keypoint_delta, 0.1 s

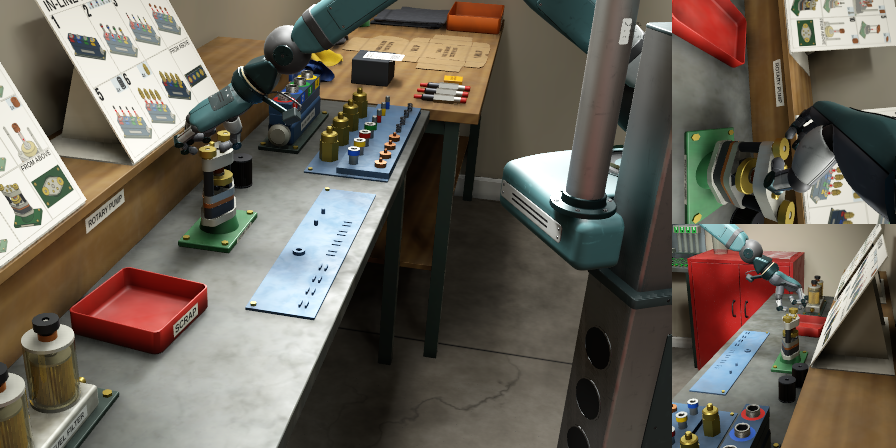R -203 505 1351, -18 88 43, -92 0 -39, 22, tips 17 21 106, 17 73 108, 6 43 74. Base. Camera 1472, 1 42 91, 100 -3 0

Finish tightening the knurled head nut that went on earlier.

R500502500504500502495499498t500500500i501500500m500500500 B500500500
